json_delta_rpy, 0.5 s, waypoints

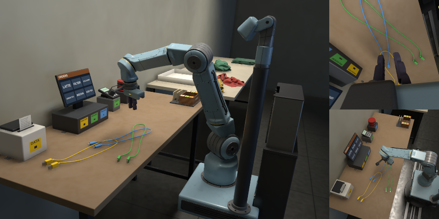R 496 54 170, -3 -11 -99, -92 39 -1, 20. Base. Camera -124 1208 583, 35 -89 -31, -92 -38 6

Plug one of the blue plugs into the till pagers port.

{"arm": {"position": {"x": 11.4, "y": 23.8, "z": -19.0}, "rotation": {"roll": -3.3, "pitch": 1.6, "yaw": 34.1}}}
